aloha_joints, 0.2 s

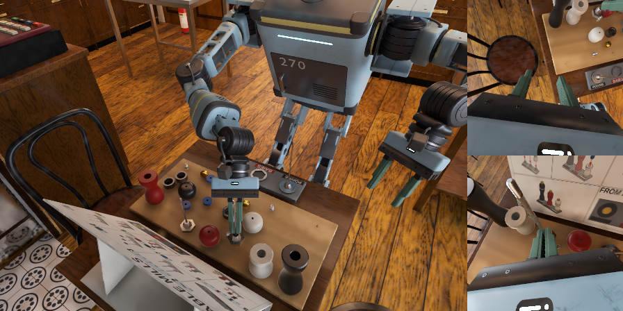R joints 101 6 -85 68 44 -50 43, 686 69 847, 61 35 -71, 50 -87 0, 4. L joints 117 77 -86 121 -99 65 -160, 502 338 946, 43 -20 -88, -43 -90 0, 50. Torso joints 387. Base. Camera 1007 301 1430, -61 -43 -66, -54 84 -5
[2.035, 1.353, -1.498, 2.116, -1.724, 1.140, -2.791, 0.45, 1.765, 0.113, -1.482, 1.193, 0.764, -0.872, 0.753, 0.03, 0.387, 0.000, 0.000, 0.000]

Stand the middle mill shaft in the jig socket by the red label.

[2.035, 1.352, -1.498, 2.116, -1.725, 1.141, -2.791, 0.45, 1.758, 0.228, -1.470, 1.470, 0.695, -1.001, 0.875, 0.00, 0.387, 0.000, 0.000, 0.000]
